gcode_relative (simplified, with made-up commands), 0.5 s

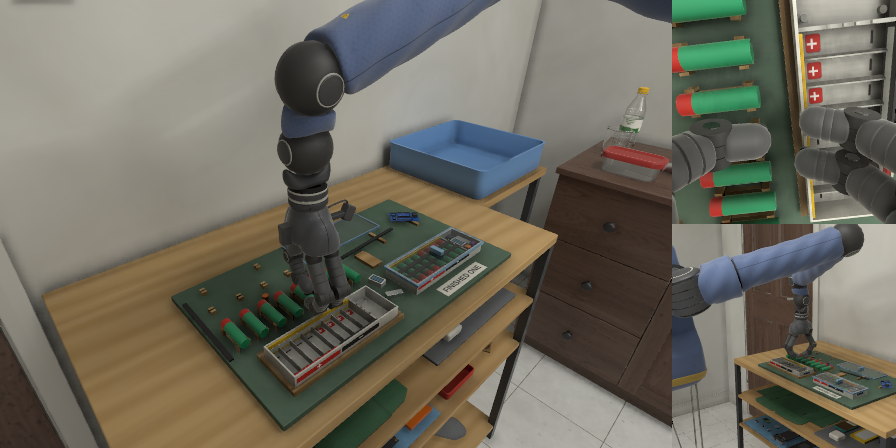R 700 -48 63, -3 1 -100, -98 21 3, 16, tips 0 -20 159, 15 19 160, -15 19 160. Base. Camera 288 308 520, 61 -61 -50, -70 -71 1

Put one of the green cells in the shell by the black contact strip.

G91 G1 X20.0 Y-55.0 Z0.1 A0.9 B4.6 C-38.7 S16.5
